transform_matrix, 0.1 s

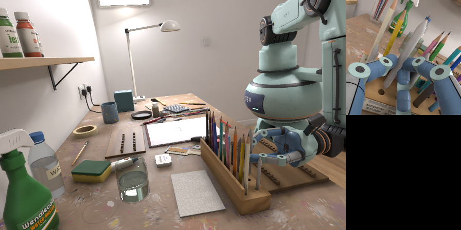R 362 434 101, 100 0 -1, 0 -100 -1, 6, tips 0 -18 150, 7 3 146, -7 4 147. Base. Camera 592 783 328, -16 -94 -30, -98 19 -7
matrix: 0.005 0.002 1.000 0.362 -0.012 -1.000 0.002 0.434 1.000 -0.012 -0.005 0.101; gripper: 0.006; thumb: 0.000 -0.018 0.150; index: 0.007 0.003 0.146; middle: -0.007 0.004 0.147
base: 0.000 0.000 0.000

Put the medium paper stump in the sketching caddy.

matrix: 0.006 0.010 1.000 0.361 -0.021 -1.000 0.011 0.434 1.000 -0.022 -0.006 0.096; gripper: 0.000; thumb: 0.000 -0.008 0.145; index: 0.001 -0.004 0.142; middle: 0.000 -0.002 0.142
